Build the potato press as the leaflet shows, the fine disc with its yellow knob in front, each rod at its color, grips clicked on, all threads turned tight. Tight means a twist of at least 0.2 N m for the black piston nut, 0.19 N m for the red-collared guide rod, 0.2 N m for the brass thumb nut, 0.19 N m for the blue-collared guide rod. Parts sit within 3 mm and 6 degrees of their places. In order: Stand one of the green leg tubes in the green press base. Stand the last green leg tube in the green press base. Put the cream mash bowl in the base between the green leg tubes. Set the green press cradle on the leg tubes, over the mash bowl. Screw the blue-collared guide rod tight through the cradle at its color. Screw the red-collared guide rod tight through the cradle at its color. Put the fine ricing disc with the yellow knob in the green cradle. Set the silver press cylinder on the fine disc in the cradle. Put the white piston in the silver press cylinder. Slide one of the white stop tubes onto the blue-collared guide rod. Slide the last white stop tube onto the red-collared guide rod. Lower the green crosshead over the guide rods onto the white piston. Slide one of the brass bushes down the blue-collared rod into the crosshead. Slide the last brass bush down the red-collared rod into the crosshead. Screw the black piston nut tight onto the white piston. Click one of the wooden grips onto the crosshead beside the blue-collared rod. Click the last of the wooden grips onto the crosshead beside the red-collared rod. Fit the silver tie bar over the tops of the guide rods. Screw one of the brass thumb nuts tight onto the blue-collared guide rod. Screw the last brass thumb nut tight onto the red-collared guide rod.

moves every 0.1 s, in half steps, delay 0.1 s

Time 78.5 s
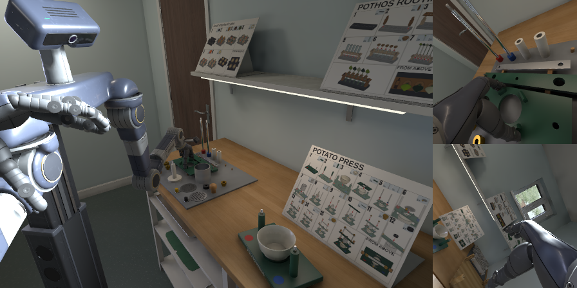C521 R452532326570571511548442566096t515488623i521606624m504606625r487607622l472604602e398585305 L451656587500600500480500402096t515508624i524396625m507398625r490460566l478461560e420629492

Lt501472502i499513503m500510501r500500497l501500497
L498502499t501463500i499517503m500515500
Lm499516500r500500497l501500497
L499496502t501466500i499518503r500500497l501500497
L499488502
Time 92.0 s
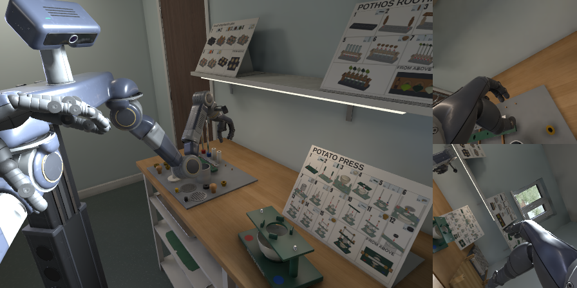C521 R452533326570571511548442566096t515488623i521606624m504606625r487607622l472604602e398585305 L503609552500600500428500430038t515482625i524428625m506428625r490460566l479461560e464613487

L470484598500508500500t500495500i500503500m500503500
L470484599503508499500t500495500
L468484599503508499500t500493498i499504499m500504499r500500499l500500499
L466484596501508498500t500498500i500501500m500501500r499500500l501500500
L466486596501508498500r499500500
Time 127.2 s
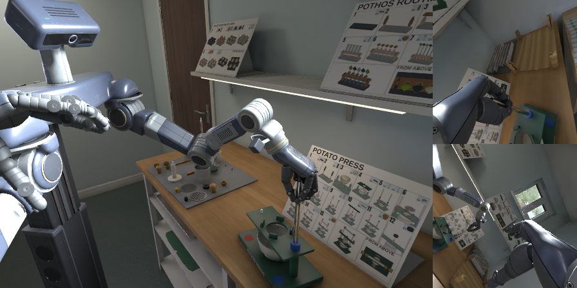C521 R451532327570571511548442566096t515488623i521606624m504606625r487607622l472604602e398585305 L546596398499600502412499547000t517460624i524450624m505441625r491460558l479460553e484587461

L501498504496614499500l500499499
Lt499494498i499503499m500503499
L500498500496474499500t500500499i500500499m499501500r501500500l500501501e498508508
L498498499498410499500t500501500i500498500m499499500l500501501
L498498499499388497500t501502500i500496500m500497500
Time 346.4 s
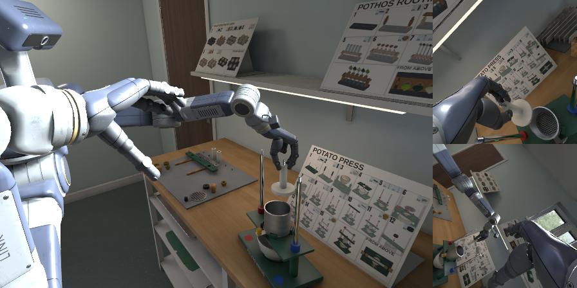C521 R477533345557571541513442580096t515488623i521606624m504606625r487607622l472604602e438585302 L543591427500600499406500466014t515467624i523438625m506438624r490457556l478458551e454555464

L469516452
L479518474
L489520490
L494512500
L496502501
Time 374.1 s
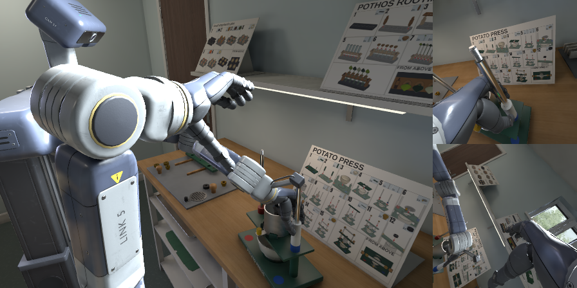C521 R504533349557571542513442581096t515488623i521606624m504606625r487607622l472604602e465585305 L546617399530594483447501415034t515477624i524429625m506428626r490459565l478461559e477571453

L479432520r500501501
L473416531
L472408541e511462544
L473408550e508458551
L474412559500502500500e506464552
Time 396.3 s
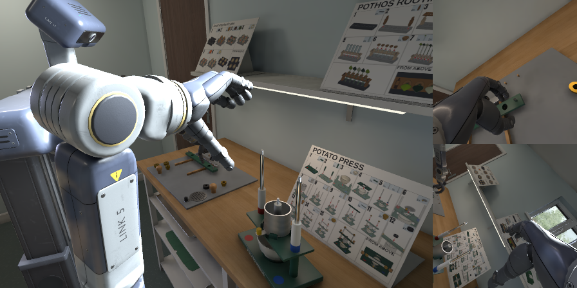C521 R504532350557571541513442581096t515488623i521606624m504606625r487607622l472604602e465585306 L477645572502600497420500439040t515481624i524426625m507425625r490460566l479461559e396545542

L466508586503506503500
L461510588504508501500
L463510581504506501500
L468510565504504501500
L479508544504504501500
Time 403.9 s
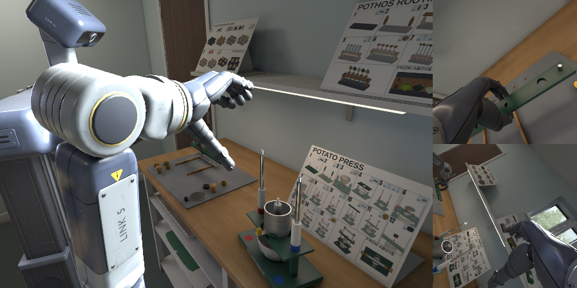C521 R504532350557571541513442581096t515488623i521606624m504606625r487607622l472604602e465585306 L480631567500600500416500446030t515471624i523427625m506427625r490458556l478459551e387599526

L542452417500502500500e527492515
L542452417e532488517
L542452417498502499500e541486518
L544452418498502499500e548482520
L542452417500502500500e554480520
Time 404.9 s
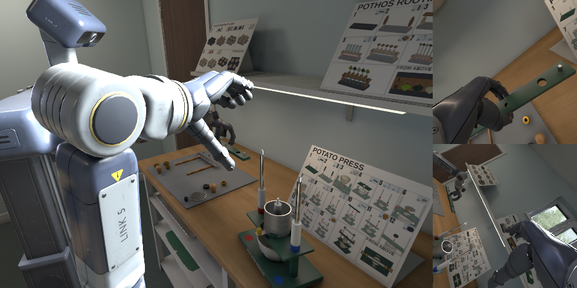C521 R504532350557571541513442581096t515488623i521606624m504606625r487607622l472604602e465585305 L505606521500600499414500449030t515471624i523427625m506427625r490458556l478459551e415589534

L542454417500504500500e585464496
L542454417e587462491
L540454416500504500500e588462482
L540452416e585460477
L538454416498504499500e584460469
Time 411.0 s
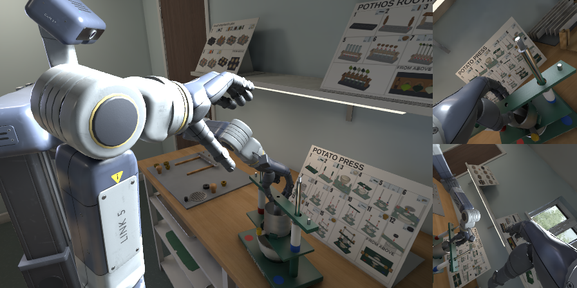C521 R504533349557571542513442581096t515488623i521606624m504606625r487607622l472604602e465585306 L538609420503600500406502465030t516471624i524426626m507426626r490457556l478459551e476573481

L495510503
L496508501
L497504501
L497502501
hold
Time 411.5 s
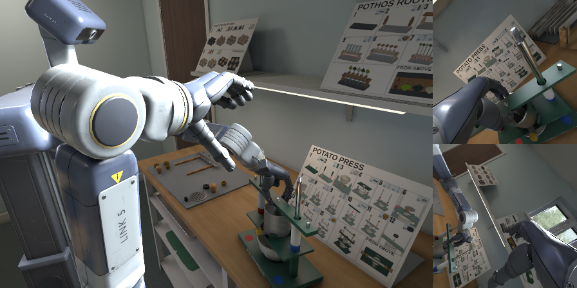C521 R504533349557571542513442581096t515488623i521606624m504606625r487607622l472604602e465585306 L538612420503600500406502465030t516471624i524426626m507426626r490457556l478459551e476575481

hold
L495494503
L495494503500502500500
hold
hold
hold
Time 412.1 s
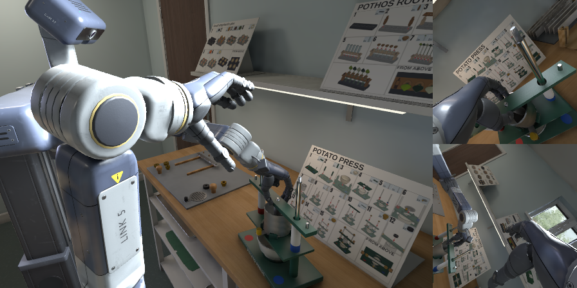C521 R504533349557571542513442581096t515488623i521606624m504606625r487607622l472604602e465585306 L538612420502600500406502466030t516471624i524426626m507426626r490457556l478459551e476575481

hold
L497498501
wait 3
L496498501t500494499i499503500m500504499
Lt501500500i500501500m500501500
Lt500501500i500498500m500498500
Lt500502500i500497500m500497500
Lt500503500i500496500m500496500
hold
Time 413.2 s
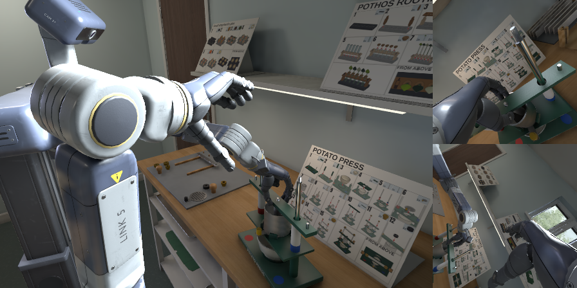C521 R504533349557571542513442581096t515488623i521606624m504606625r487607622l472604602e465585306 L538612420503600500406502466034t516473624i524423626m507424626r490457556l478459551e476575481

Lt500506500i500501500m500501500r500501502l500501503
Li500504500m500503499r500502506
L497494503t500505500r500501505l501502506
L497484503l500501503
L497478501i500501499r500500502
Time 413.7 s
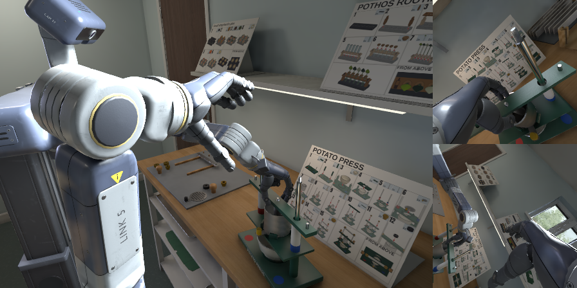C521 R504533349557571542513442581096t515488623i521606624m504606625r487607622l472604602e465585306 L538611420502600500406502466040t515480624i524425626m507425626r490459562l479461556e476575481

L496476501r500500502l500500502
L496480501
Lm499501500r500500502
Ll501500502
hold
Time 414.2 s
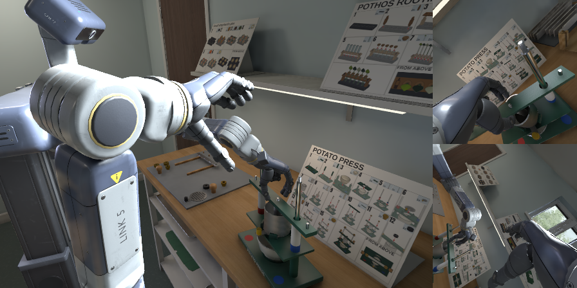C521 R504533349557571542513442581096t515488623i521606624m504606625r487607622l472604602e465585306 L537607420502600500406502466040t515480624i524426625m506425626r490459564l478461558e476573481

Lr500501501
hold
L497496503r500501501
L501488504
L508478509498500499500
L524468523496498499500e503478509
L541464541492498498500
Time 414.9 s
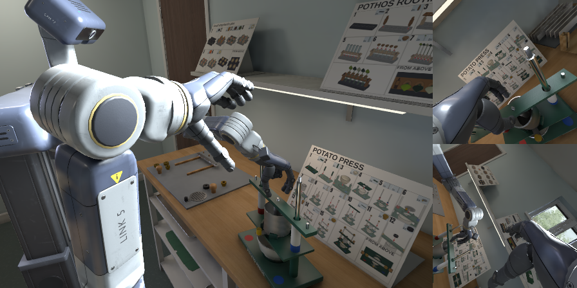C521 R504532349557571542513442581096t515488623i521606624m504606625r487607622l472604602e465585306 L540603422503600498406502465040t515480624i524426625m506426626r490460566l479461559e477570482

L546472566489498496500
L543484588485498495500
L524502600483498494500
L502516604483498494500e456536584
L483528602485500495500e443544584
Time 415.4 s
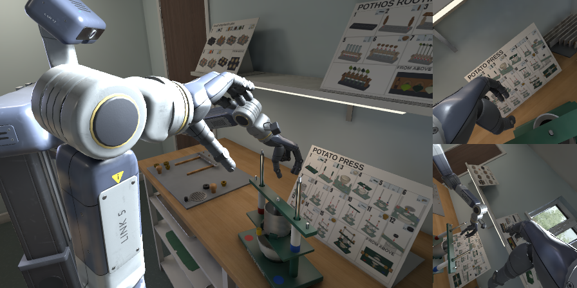C521 R504533349557571542513442581096t515488623i521606624m504606625r487607622l472604602e465585306 L550601445507599485407501463040t515480624i524426625m506426626r490460566l479461559e470575499

L470534598487500494500e434546579
L461538593489500496500
L456540589489502496500
L455540586490502497500
L450542587492500498500e413546541
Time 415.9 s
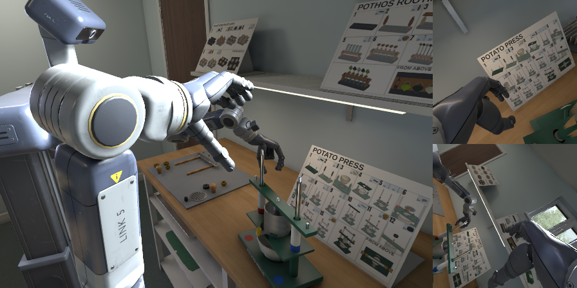C521 R504532349557571542513442581096t515488623i521606624m504606625r487607622l472604602e465585306 L540612470511596474407501464040t515480624i524426625m506426626r490460566l479461559e448589518

L447544584492500498500e408542535
L445544583492502498500e410540525
L446544581494502498500
L446544581494502498500
L446542581494502500500
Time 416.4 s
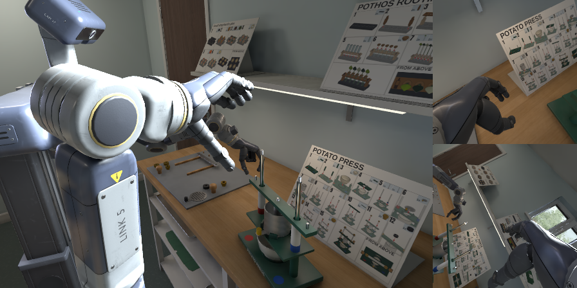C521 R504532349557571542513442581096t515488623i521606624m504606625r487607622l472604602e465585306 L527623491513594468406501465040t515480624i524426625m506426626r490460566l479461559e428599524

L446544581496500501500e423522498
L444546581496500499500e428516495
L444544581496502499500
L447542579
L447544579498500499500
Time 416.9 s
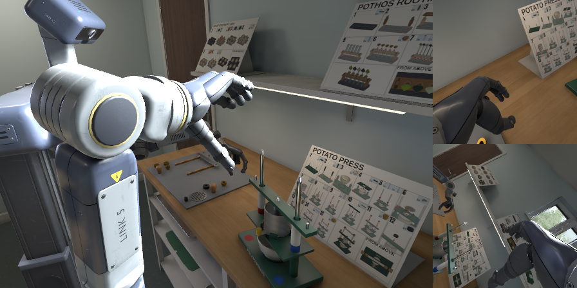C521 R504532349557571542513442581096t515488623i521606624m504606625r487607622l472604602e465585306 L511637515513592464406500466040t515480624i524426625m506426626r490460566l479461559e403606521

L446544581496500499500
L449542580e468500496
L455536574498500499500
L460532563
L472522541
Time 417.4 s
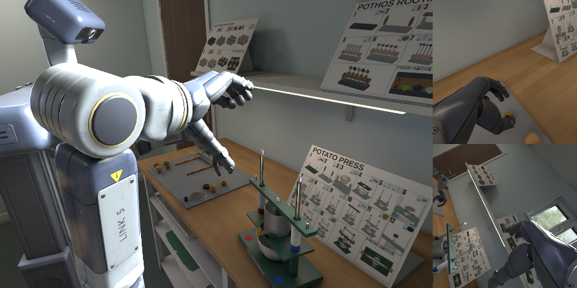C521 R504532350557571542513442581096t515488623i521606624m504606625r487607622l472604602e465585306 L499648536514591462406500466040t515480624i524426625m506426626r490460566l479461559e395608519

L484512524
L492506512
hold
L498498499
hold
hold
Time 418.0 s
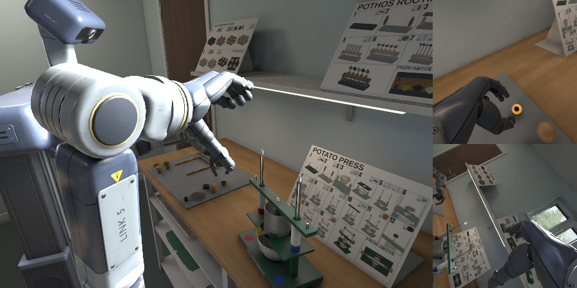C521 R504532349557571542513442581096t515488623i521606624m504606625r487607622l472604602e465585306 L496650539514591462406500466040t515480624i524426625m506426626r490460566l479461559e394608519

hold
L499498497
L501500498
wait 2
L498498499
hold
Lt500501501i500498501m500501499
Lt499508501i498491502m500510495
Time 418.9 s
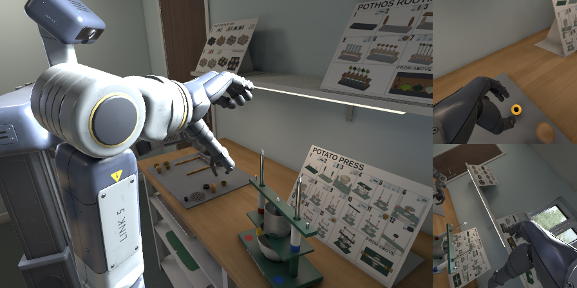C521 R504532349557571542513442581096t515488623i521606624m504606625r487607622l472604602e465585306 L497650539514591462406500466040t515481624i524425625m506426625r490460566l479461559e394608519

Lt499518501i495480501m499522480
Lt500526499i495474499m500528461
Lt500524498i494479497m501519457
Lm501507473
Li497496499m500501489
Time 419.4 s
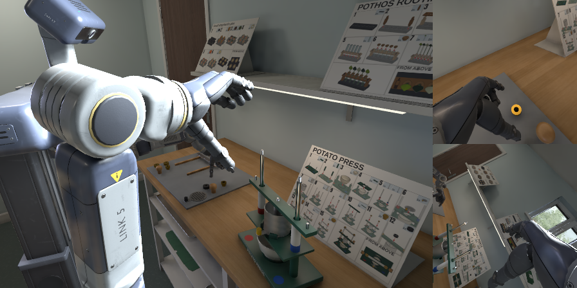C521 R504532349557571542513442581096t515488623i521606624m504606625r487607622l472604602e465585306 L497650539514591462406500466071t515511623i517395624m506456578r490460566l479461559e394608519

Lm500500496
hold
Lt500490501i499507501
Lt500483501i499512501
Lt500484501i500512500
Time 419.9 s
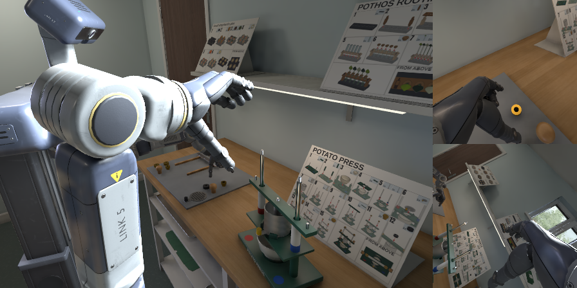C521 R504532349557571542513442581096t515488623i521606624m504606625r487607622l472604602e465585306 L497650539514591462406500466058t515503624i515403626m506456574r490460566l479461559e394608519

Lt500487500
Lt500486500i500509499
Lt500486500i500513500
Lt500494500i500513500
Lt500498500i500505500
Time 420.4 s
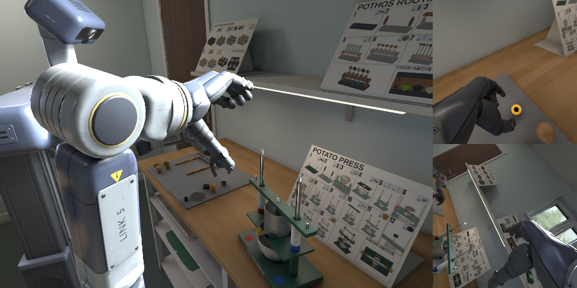C521 R504532349557571542513442581096t515488623i521606624m504606625r487607622l472604602e465585306 L497650539514591462406500466030t515483624i515420625m506456574r490460566l479461559e394608519

Lt500499500i500505500
hold
Lt500501500i500501500
Lt501496500i501504500
Lt500498500i500501500
Lt500495499i500505499
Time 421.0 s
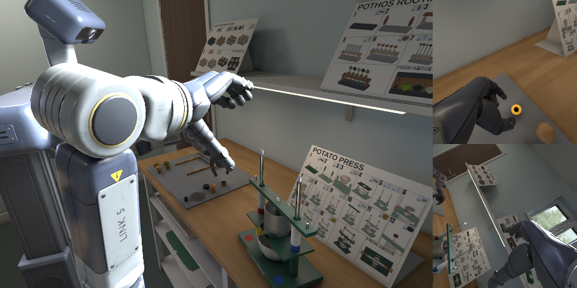C521 R504532349557571542513442581096t515488623i521606624m504606625r487607622l472604602e465585306 L497650539514591462406500466024t515481624i516427625m506456574r490460566l479461559e394608519

Lt500501500i499500500
Lt500501500
L499504496t500501501
L501516492i500499500
L502528486
L504538482
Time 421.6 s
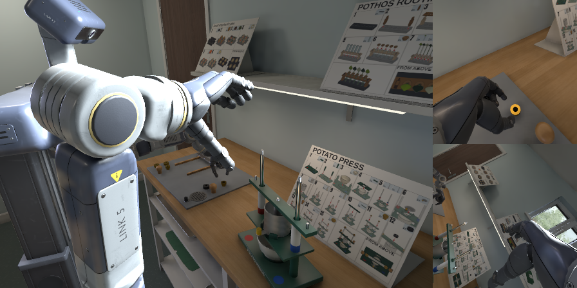C521 R504532349557571542513442581096t515488623i521606624m504606625r487607622l472604602e465585306 L497651538514591462406500466023t515480625i515427625m506456574r490460566l479461559e394609518

L504538482e505508491
L502530486
L500516494500500500500
L499506497
L498500499
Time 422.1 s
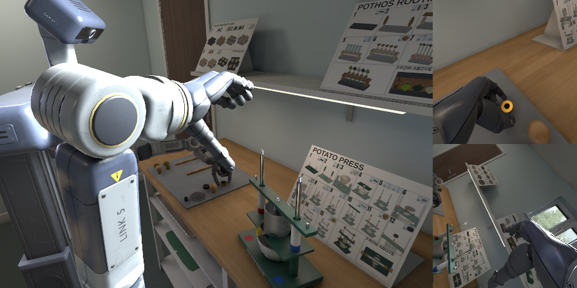C521 R504532349557571542513442581096t515488623i521606624m504606625r487607622l472604602e465585306 L498660535513591462406500466023t515480625i515427625m506456574r490460566l479461559e396611515

hold
Lt500490499i500508500
Lt500488499i500511500
Lt500494500i500511500
Li500502500
Lt501496499i501505499
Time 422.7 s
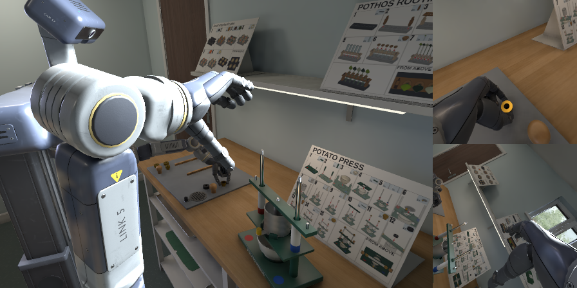C521 R504532349557571542513442581096t515488623i521606624m504606625r487607622l472604602e465585306 L498660534513591462406500466012t515473625i515434626m506456574r490460566l479461559e395611515

Lt502488497i502509497m500500497r500500497l500500498
Lt502484495i502514495
Lm500500497r500500497l501500497
L498496499t501484495i502515495m500500497r500500497
L498488499t501485496m500500497r500500497l501499498
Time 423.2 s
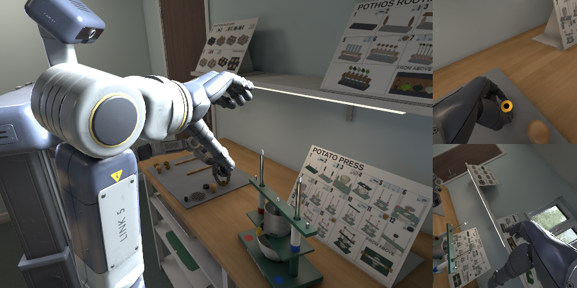C521 R504532349557571542513442581096t515488623i521606624m504606625r487607622l472604602e465585306 L498660534513591462406500466010t515470624i515435625m506456570r490460562l479461556e395611515

L497478501m500500497r500500497l500500498
L497470501m500500497r500500497l500500498
L498468499
L498476499m500500497r500499498l500499498
L498486499
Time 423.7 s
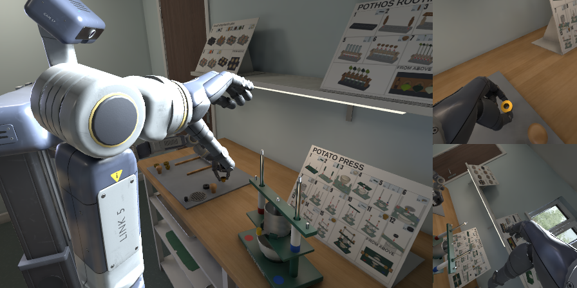C521 R504532349557571542513442581096t515488623i521606624m504606625r487607622l472604602e465585306 L498653534513591462406500466010t514470624i516435625m506456566r491460559l479460553e395610517

Lt503485496m500500497r499499498l500499498
hold
L498498499
Li502515496m500499499r500498499l500499499
L501492498
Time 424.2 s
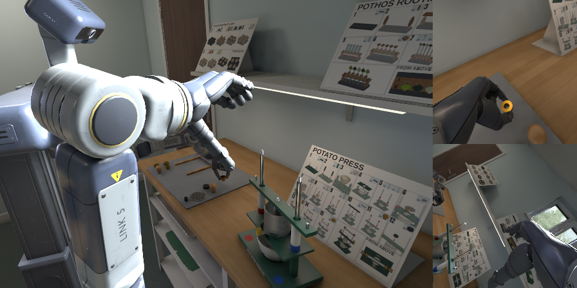C521 R504532349557571542513442581096t515488623i521606624m504606625r487607622l472604602e465585306 L498653534513591462406500466010t515470624i516435625m506456563r490459556l478459551e395610517

L502484492
L511472480
L523458463500502500500
L535448446e519486519
L543444432500502500500e529484522
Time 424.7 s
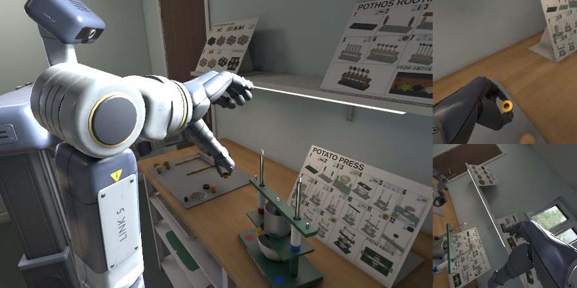C521 R504532350557571541513442581096t515488623i521606624m504606625r487607622l472604602e465585306 L504644527513591462406500467010t515470624i516435625m506455562r490457556l478458551e397608519

L548442425500502500500e539484521
L548442423500502500500e548484520
L548444423500502500500e555482518
L546444423e560478516
L546444423e565474513
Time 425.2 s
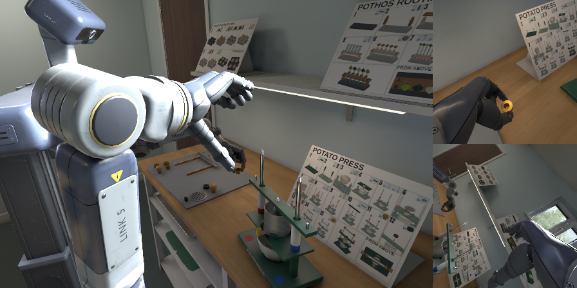C521 R504532349557571542513442581096t515488623i521606624m504606625r487607622l472604602e465585306 L517628505512592462405499469010t515470624i516435625m506455562r490457556l478458551e411603525

L546444423500502500500e572472511
L545444422e576470506
L543444419e578468500
L543444419e580464495
L541444421e582462489
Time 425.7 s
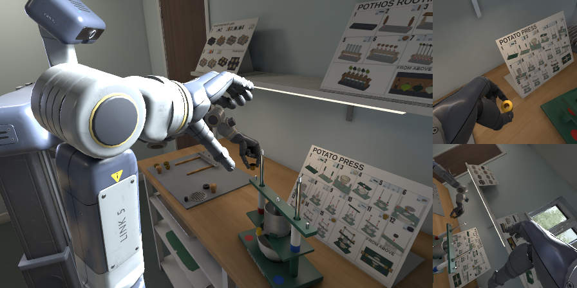C521 R504532349557571541513442581096t515488623i521606624m504606625r487607622l472604602e465585306 L531613483511592462405499470010t515470624i516435625m506455562r490457556l478458551e432594526

L541444421e582460481
L539444418e580458474
L536444417501500498500e578456467
L533444418e576454462
L530444415e572454454
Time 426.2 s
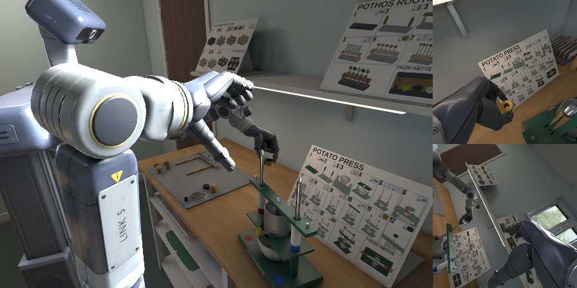C521 R504533349557571541513442581096t515488623i521606624m504606625r487607622l472604602e465585306 L542598460512592462405499470010t515470624i516435625m506455562r490457556l478458551e454582518

L526446414500498500500e568454447
L524446413e563452443
L520448412e559452437
L515450410500498500500e551454435
L512450407e547454427
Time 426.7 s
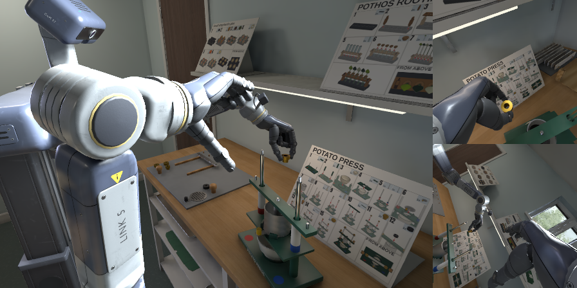C521 R504533349557571542513442581096t515488623i521606624m504606625r487607622l472604602e465585306 L549583435511592462405499468010t515470624i516435625m506455562r490457556l478458551e471568501

L506454405501498498500e540458423
L498460403501498498500e532462422
L491466405e525466424
L486472407e521466423
L484480421500498500500
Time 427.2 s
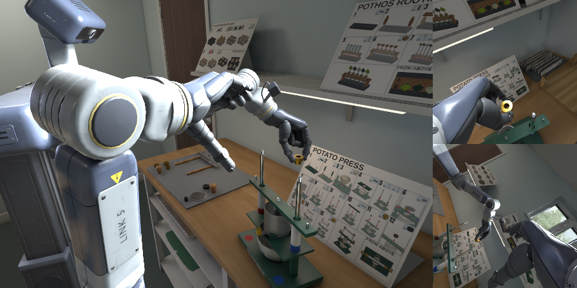C521 R504533349557571542513442581096t515488623i521606624m504606625r487607622l472604602e465585306 L549573408512592463406499467010t515470624i516435625m506455562r490457556l478458551e479558480

L486488441
L489500463
L492514485
L494516498
hold
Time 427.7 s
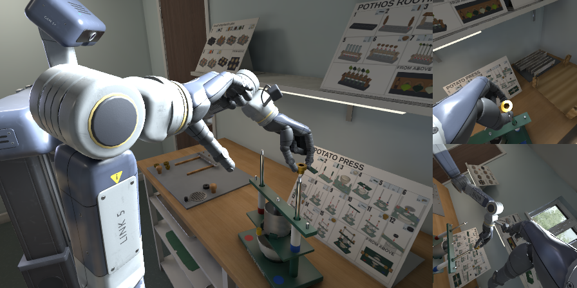C521 R504532349557571542513442581096t515488623i521606624m504606625r487607622l472604602e465585306 L547574398512592463406499466010t515470624i516435625m506455562r490457556l478458551e480557473

hold
hold
hold
hold
hold
L496498505
